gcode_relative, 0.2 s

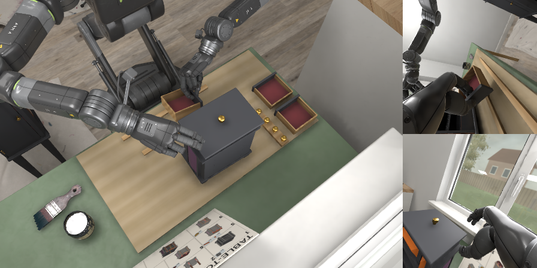R 619 -188 1088, 35 50 -79, 79 29 53, 60, tips 15 9 125, 24 84 125, 7 84 126, -10 40 66, -22 39 59. L 415 -26 879, 55 -29 -78, 16 96 -23, 2, tips 15 -39 124, 22 -56 125, 8 -56 127, -9 -40 58, -20 -38 54. Base. Camera 926 -383 1887, -34 26 -90, 59 80 1

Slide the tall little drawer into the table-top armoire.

T1 G91 G1 X0.0 Y0.0 Z0.0 A0.0 B0.0 C0.0 S60.3
T2 G91 G1 X-2.6 Y-7.8 Z2.8 A-2.7 B1.1 C10.1 S0.0
